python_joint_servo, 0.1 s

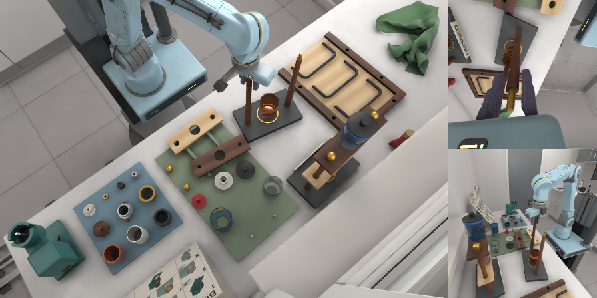R joints -9 13 16 93 -29 88 -111, 473 170 276, 0 0 -100, -93 -36 0, 28. Torso joints 459. Base. Camera 852 -145 1055, -31 18 -93, 61 79 -5
arm.servo_j([-0.164, 0.221, 0.277, 1.632, -0.513, 1.541, -1.940])
arm.gripper.move(0.028)
torso.move(0.459)
base.move(0.000, 0.000, 0.000)

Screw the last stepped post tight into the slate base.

arm.servo_j([-0.108, 0.228, 0.332, 1.627, -0.527, 1.544, -2.367])
